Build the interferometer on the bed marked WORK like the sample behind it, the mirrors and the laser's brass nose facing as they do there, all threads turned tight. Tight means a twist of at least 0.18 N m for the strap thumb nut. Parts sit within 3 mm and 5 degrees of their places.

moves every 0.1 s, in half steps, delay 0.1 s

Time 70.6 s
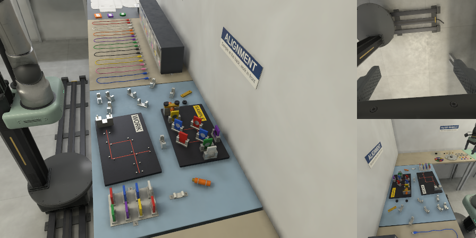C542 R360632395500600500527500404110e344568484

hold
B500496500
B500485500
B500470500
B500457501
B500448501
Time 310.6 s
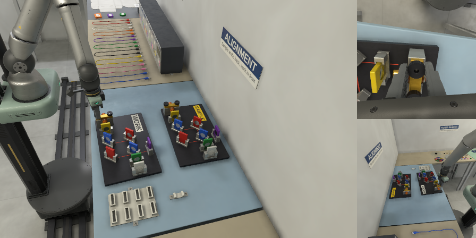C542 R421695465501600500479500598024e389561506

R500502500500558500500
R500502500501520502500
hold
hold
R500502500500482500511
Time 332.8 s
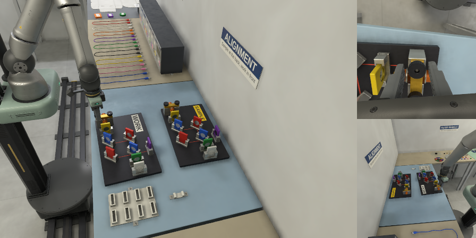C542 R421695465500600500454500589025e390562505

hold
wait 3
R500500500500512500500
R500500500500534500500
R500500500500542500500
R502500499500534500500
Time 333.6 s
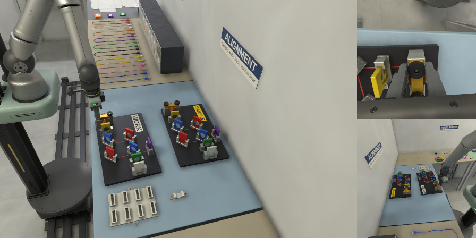C542 R421695465500600500469500595025e390562507

R499500498500526500500
R500500500498522501500
R500500500498516501500
hold
hold
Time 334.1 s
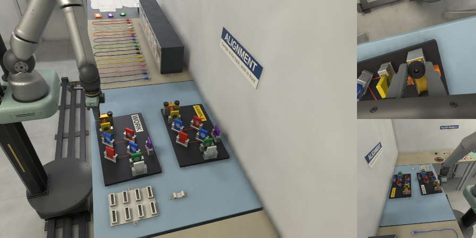C542 R421695465500600500489500599025e391563510

R500500500500502500513
hold
hold
R500500500
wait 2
R500500500500484500497
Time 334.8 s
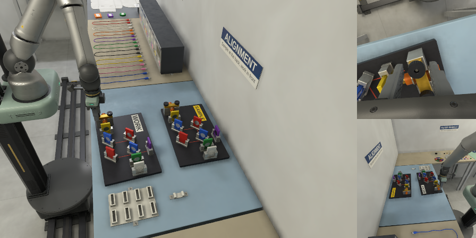C542 R421695465500600500490500599038e391564510

R500500500500462500500
R500500500502432499500
R500500500502414499500
R499498498500442500500
R500498500500480500500
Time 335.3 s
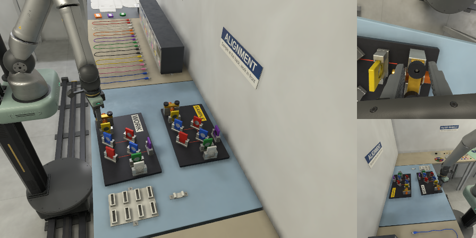C542 R421695465500600500439500579035e389561503

hold
hold
hold
hold
R500500500500500500484
hold
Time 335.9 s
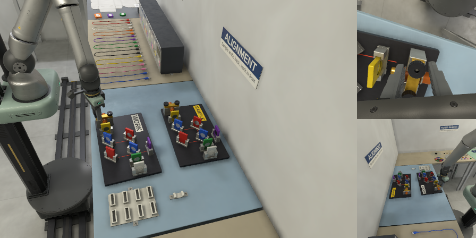C542 R421695465500600501438499578025e389561503

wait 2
R500500500499500498494
hold
R499500498498510501500
R499500498498526501500
R502500499500542500500
